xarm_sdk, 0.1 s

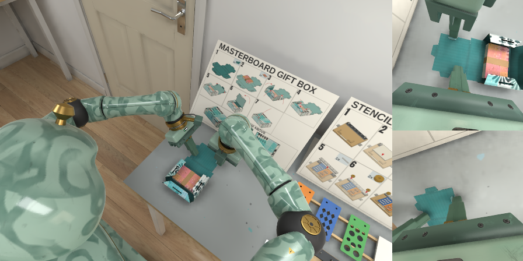R 566 -60 13, 1 6 -100, -2 -100 -6, 0. L 540 35 16, 0 -57 -82, -100 0 0, 0. Base. Camera 176 -185 748, 49 30 -82, 59 -81 6
right.set_servo_cartesian([565.6, -60.5, 13.4, -176.6, -0.5, -0.9])
right.set_gripper_position(0)
left.set_servo_cartesian([539.6, 34.7, 16.5, 179.8, -34.9, -90.2])
left.set_gripper_position(0)
base.move(0.0, 0.0, 0.0)

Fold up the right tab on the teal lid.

right.set_servo_cartesian([566.2, -60.9, 14.8, -176.7, -0.4, -0.9])
left.set_servo_cartesian([539.1, 34.3, 8.0, 179.5, -34.3, -90.0])
